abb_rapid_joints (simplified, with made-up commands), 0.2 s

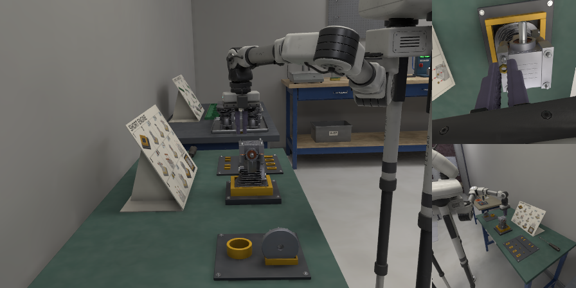R joints -63 110 84 121 70 84 -154, 645 -6 1030, 1 0 -100, -100 -10 -1, 9. Torso joints 667. Base. Camera 666 1247 1290, 5 -97 -23, -100 -4 -4
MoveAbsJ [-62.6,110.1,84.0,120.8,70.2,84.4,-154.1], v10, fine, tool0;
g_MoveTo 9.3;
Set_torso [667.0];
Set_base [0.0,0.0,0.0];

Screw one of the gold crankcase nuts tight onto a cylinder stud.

MoveAbsJ [-62.5,110.6,85.1,121.2,70.4,83.2,-159.6], v30, fine, tool0;
g_MoveTo 7.0;
Set_base [0.0,-0.1,0.0];
